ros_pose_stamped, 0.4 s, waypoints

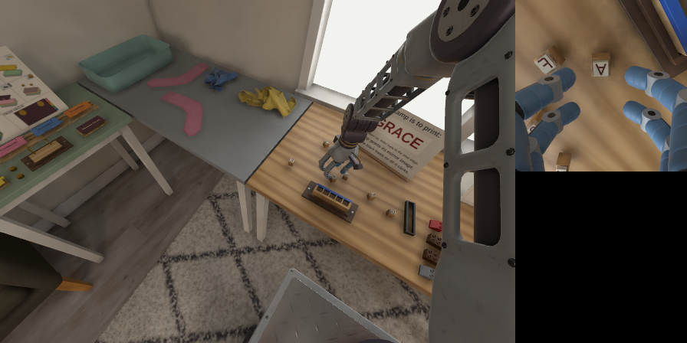R 761 250 50, 0 0 -100, -80 59 0, 43, tips 18 -30 146, 18 29 146, -18 29 146, -18 -29 146. Base. Camera 228 231 691, 47 32 -82, 57 -82 0
pose: {position: {x: 0.7614, y: 0.2495, z: 0.0497}, orientation: {x: 0.450, y: -0.893, z: -0.002, w: 0.000}}
gripper: {position: 0.0431}
thumb: {thumb_x: 0.0184, thumb_y: -0.0298, thumb_z: 0.1464}
index: {index_x: 0.0184, index_y: 0.0293, index_z: 0.1462}
middle: {middle_x: -0.0184, middle_y: 0.0293, middle_z: 0.1462}
ring: {ring_x: -0.0184, ring_y: -0.0293, ring_z: 0.1462}
base: {forward: 0.0000, left: 0.0000, turn_left: 0.000}

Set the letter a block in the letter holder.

pose: {position: {x: 0.7607, y: 0.2490, z: 0.0290}, orientation: {x: 0.450, y: -0.893, z: -0.002, w: 0.000}}
gripper: {position: 0.0265}
thumb: {thumb_x: 0.0184, thumb_y: -0.0196, thumb_z: 0.1464}
index: {index_x: 0.0184, index_y: 0.0197, index_z: 0.1462}
middle: {middle_x: -0.0184, middle_y: 0.0197, middle_z: 0.1462}
ring: {ring_x: -0.0184, ring_y: -0.0198, ring_z: 0.1462}
base: {forward: 0.0000, left: -0.0003, turn_left: 0.000}
